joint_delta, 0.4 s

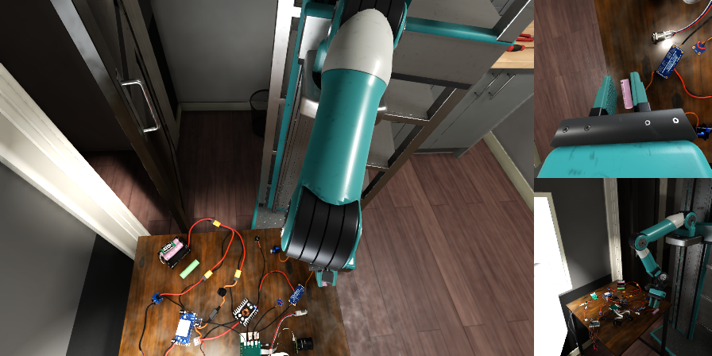R joints 8 99 118 -44 -65 127, 535 -32 732, 57 22 -79, 21 -97 -12, 25. Torso joints 823. Camera 710 -220 1462, -53 -1 -85, -14 99 7

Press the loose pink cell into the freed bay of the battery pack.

R506554443495513482500
